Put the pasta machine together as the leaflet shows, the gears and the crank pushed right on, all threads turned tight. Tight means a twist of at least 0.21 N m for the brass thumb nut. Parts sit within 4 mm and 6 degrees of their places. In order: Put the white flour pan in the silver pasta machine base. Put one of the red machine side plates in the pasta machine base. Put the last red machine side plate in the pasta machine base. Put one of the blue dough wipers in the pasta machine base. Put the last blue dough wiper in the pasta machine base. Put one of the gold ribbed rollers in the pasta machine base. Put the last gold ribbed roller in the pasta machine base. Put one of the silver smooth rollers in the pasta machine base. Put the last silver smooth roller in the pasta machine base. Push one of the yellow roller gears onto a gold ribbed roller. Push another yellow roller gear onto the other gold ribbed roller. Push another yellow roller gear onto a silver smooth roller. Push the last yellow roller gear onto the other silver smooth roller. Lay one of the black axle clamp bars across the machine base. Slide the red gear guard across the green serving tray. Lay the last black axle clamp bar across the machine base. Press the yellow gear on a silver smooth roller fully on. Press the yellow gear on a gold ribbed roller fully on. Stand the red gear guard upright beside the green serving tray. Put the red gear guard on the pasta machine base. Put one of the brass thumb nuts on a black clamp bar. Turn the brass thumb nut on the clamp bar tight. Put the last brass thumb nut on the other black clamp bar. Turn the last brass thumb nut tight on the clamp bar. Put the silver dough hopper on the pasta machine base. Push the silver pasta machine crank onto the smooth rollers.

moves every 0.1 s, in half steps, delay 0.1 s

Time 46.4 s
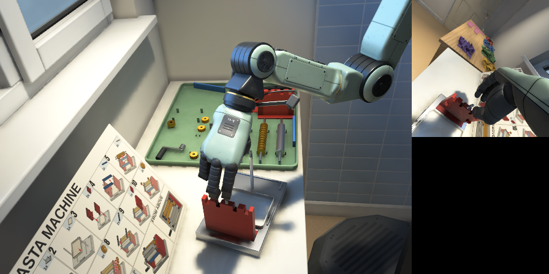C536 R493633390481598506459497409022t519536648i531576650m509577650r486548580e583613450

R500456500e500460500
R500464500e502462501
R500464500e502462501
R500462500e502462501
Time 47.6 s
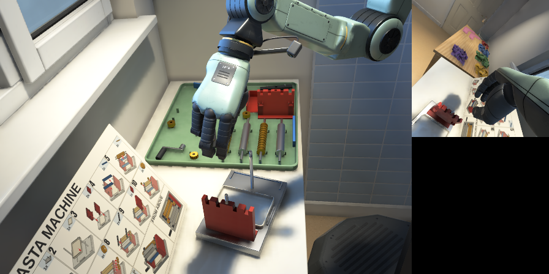C536 R493605390481598506459497409022t519536648i531576650m509577650r486548580e583583450

R500496500
hold
hold
hold
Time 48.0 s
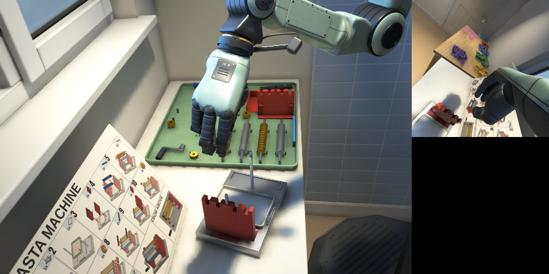C536 R493605390481598506459497409022t519536648i531576650m509577650r486548580e583583450

R501498503t500499500i500501500m500501500
R507502514t500496500i500504500m500504500
R514508529
R524516557500496500500
R534524585500494500500
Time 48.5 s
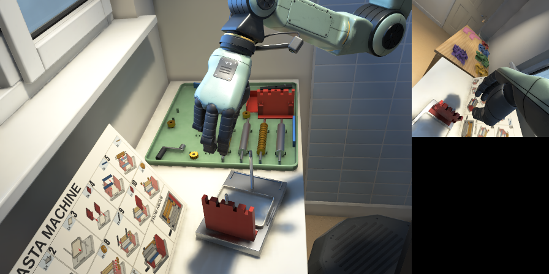C536 R495606393481598506458497409028t519533648i531580650m509580650r486548580e585584452

R543532606500494500500
R546534614502494501500
R547536617503492499500
R547538617503492499500
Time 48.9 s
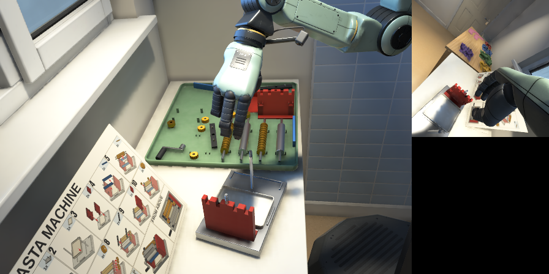C536 R503612415480598505463497407030t519532648i531580650m509581650r486548580e598589463

R547538617503494499500
R546538619503494499500
R546538619503492499500
R547538617503492499500
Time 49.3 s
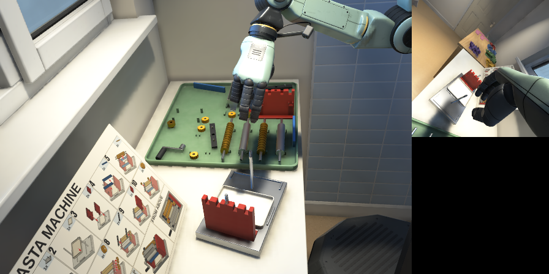C536 R514620441479598504468497405030t519532648i531580650m509581650r486548580e612592469

R547538617503494497500
R546538619505494498500
R546538619504494500500
R546538619503494499500
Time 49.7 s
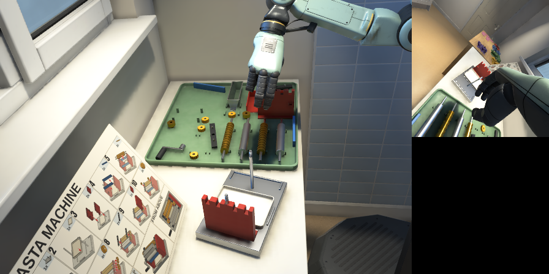C536 R524628467479598504473498404030t519532648i531580650m509581650r486548580e619593471

R546538619503492497500
R546538619505492498500
R545538618505494498500
R543538611503494497500
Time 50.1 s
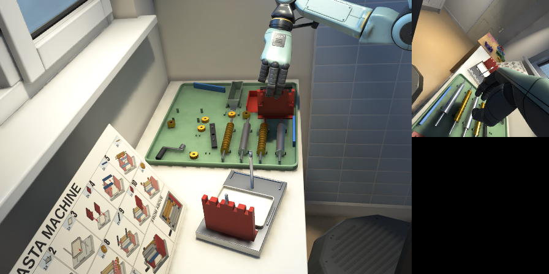C536 R536638496478598503479499402030t519532648i531580650m509581650r486548580e617592475

R534538592503494497500
R523538566
R509530536503498497500
R500518515
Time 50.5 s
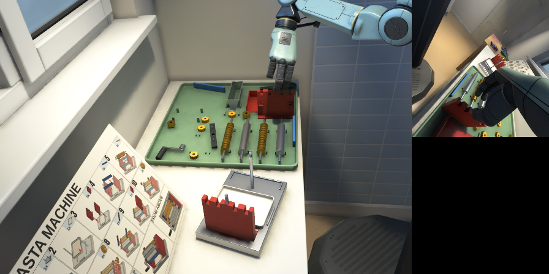C536 R542646513479598503483499402030t519532648i531580650m509581650r486548580e613592480

R498508506
hold
hold
R500500500
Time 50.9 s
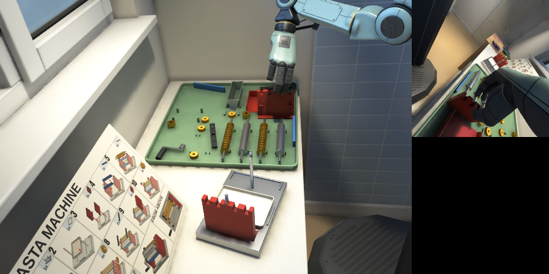C536 R542648514480598504483500401030t519532648i531580650m509581650r486548580e613591481

hold
hold
R496512500
R493526501
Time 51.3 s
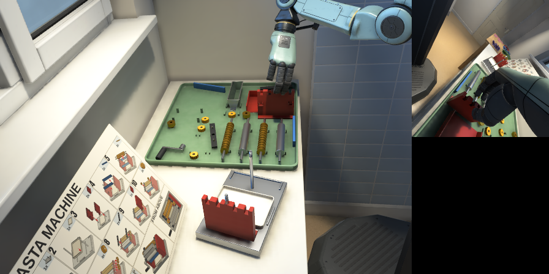C536 R542648514480598504483500401030t519532648i531580650m509581650r486548580e613591481

R490538503
R488542504t501501500i500498500m500499500
R490532504501502503500t501504500i500495500m500495500
R495518502i500495500
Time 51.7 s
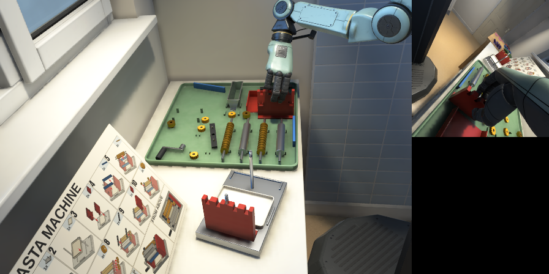C536 R539657515479598504483500402027t519533648i531579650m509580650r486548580e611591482

R500508500i500494500m500495500
Rt500503501i500494500m500495500
Ri500494500m500495500
Rt500503500i500494500m500495500
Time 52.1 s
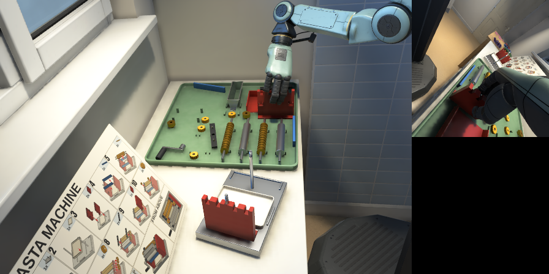C536 R539658515479598504482500402017t520536649i531572650m509574650r486548580e611591482

Rt500505500i500499500m500495500
Rt500506500m500495500
R500494500t499500500m500495500
R500486500t501511496i498491497m499494497r500500499
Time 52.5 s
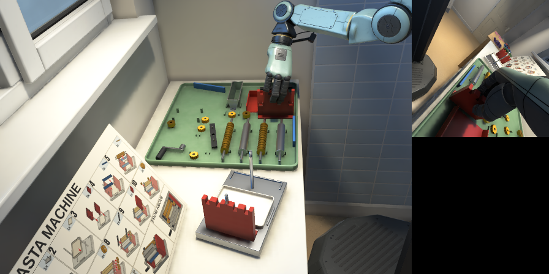C536 R539658515479598504482500402012t520540649i531571650m509570651r486548580e611591482

R500470500t502525490i497485495m498488493r500500496
R500458500t504536485i496481493m498484491
R500458500t504534485i497483493r500500496
R500466500i497482493r500500497
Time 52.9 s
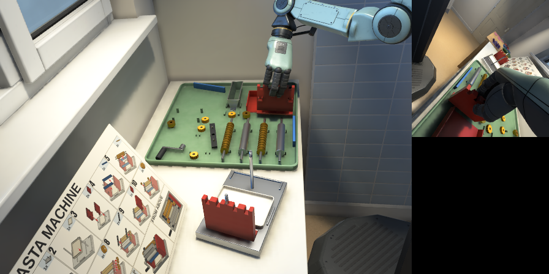C536 R539651515479598504482501402008t520541648i530568650m507568650r486549576e611591482

R500480500r500500497
R500492500r500501497
hold
Rm499484491r500501497
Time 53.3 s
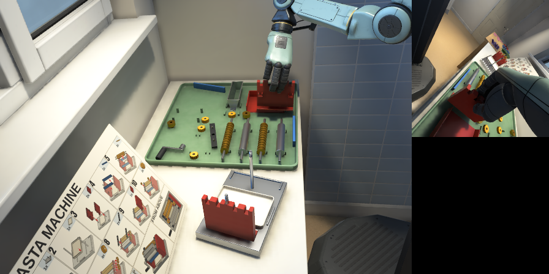C536 R539648515479598504482500402008t520541648i531568650m508568650r486549572e611591482

R499496497
R496492488i496481492r500501497
R492486473500502500500
R482476443498504499500
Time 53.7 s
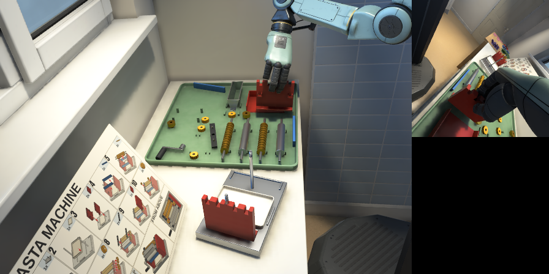C536 R538647513479598504482500402008t520541648i531568650m507568650r486550569e611591481

R473466418498506499500t503533486r500501499
R469460403498508499500
R466458393497508501500
R463456390497508501500
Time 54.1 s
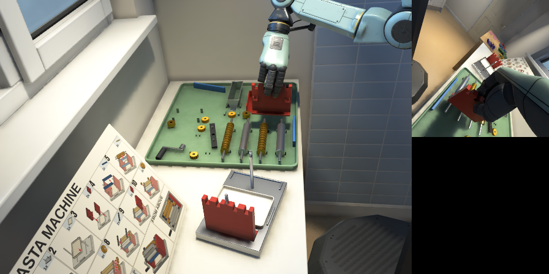C536 R531639492480598505476500403008t519541648i531568650m507568650r486551568e617592474

R463454390496510500500
R464454388495510502500
R464454388495508502500
R463454390496508500500
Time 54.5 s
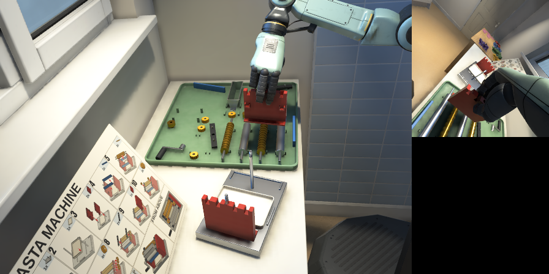C536 R524631470481598505470499405008t519541648i531568650m507568650r486551568e619593471

R463454390497508501500
R461454389497508503500
R463454390495510502500
R465456395495508502500
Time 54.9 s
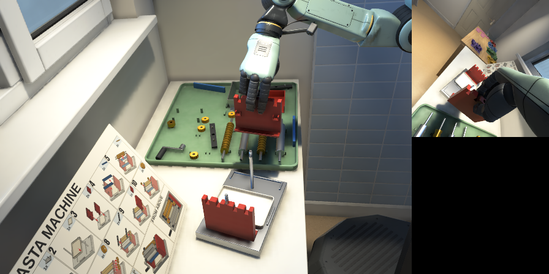C536 R516621445481598505464498407008t519541648i531568650m507568650r486551568e616592470

R466464404495508502500
R474482427
R483496452497504501500
R492504477
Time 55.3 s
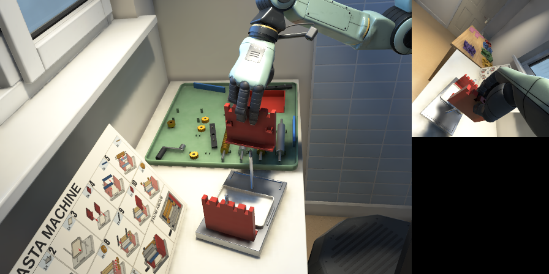C536 R510616427481598504460496409008t519541648i531568650m507568650r486551568e608592467

R498506495
hold
R501500503
R500500500
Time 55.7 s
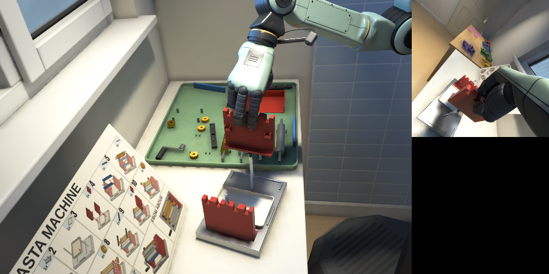C536 R510617425481598504459495409008t519541648i531568650m507568650r486551568e608591467

hold
hold
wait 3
R502500501498500499500
R502504501
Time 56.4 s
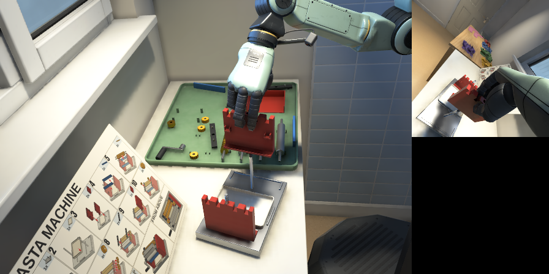C536 R509618425481598503459495409008t519541648i531568650m507568650r486551568e608591467

R500506500498500499500
R500506500
R502508501
R502508501t503533486i496480491
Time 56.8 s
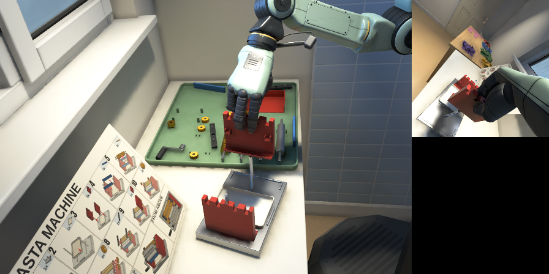C536 R509620425482598502459494409008t519541648i531568650m507568650r486551568e608592467

R500506500
R500506500
R502508501
R502504501
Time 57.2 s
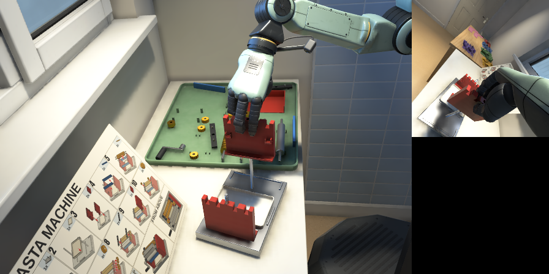C536 R509622425482598502459494409007t519541648i532567650m507568650r486551568e609592467

R500500500
hold
hold
hold
R502506501
